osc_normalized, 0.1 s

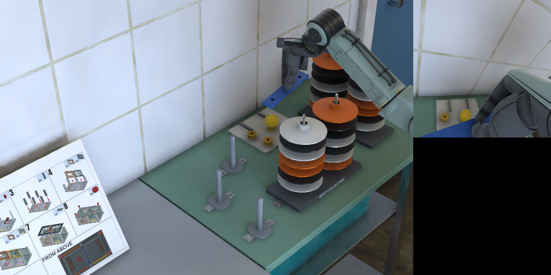R 625 122 246, 9 15 -98, 90 -44 1, 0, tips 19 45 148, 22 65 150, 8 54 76, -13 51 68. Base. Camera -613 1113 1213, 70 -41 -59, -53 -85 -3

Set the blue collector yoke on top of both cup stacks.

[-0.140, 0.004, 0.062, 0.000, 0.000, 0.000, 1.00, 0.000, 0.000, 0.000, 0.000, 0.000, 0.000, 0.000, 0.000, 0.000, 0.000, 0.000, 0.000, 0.000, 0.000, 0.000]
